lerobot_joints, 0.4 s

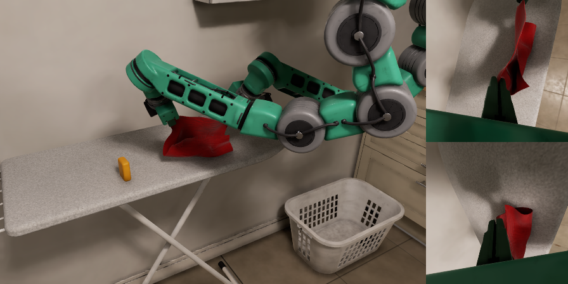R joints -53 1 28 87 118 113 107, 416 142 963, 55 2 -83, -83 13 -55, 2. L joints 28 -28 81 55 83 -131 99, 464 330 1003, 29 -48 -83, -86 24 -45, 2. Torso joints 343. Base. Camera -310 908 1453, 64 -61 -47, -69 -72 0
{"right_j1.pos": -52.9, "right_j2.pos": 0.7, "right_j3.pos": 27.7, "right_j4.pos": 86.6, "right_j5.pos": 117.6, "right_j6.pos": 112.6, "right_j7.pos": 107.2, "right_grip.pos": 2, "left_j1.pos": 28.2, "left_j2.pos": -27.6, "left_j3.pos": 81.4, "left_j4.pos": 54.9, "left_j5.pos": 82.8, "left_j6.pos": -130.5, "left_j7.pos": 98.5, "left_grip.pos": 2, "t1.pos": 343.3, "forward.pos": 0.0, "left.pos": 0.0, "turn_left.pos": 0.0}

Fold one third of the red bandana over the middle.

{"right_j1.pos": -53.7, "right_j2.pos": -2.7, "right_j3.pos": 35.6, "right_j4.pos": 92.4, "right_j5.pos": 111.2, "right_j6.pos": 127.8, "right_j7.pos": 99.5, "right_grip.pos": 0, "left_j1.pos": 30.0, "left_j2.pos": -36.5, "left_j3.pos": 86.5, "left_j4.pos": 64.6, "left_j5.pos": 90.7, "left_j6.pos": -138.5, "left_j7.pos": 105.9, "left_grip.pos": 0, "t1.pos": 346.8, "forward.pos": -0.1, "left.pos": -0.1, "turn_left.pos": 0.0}
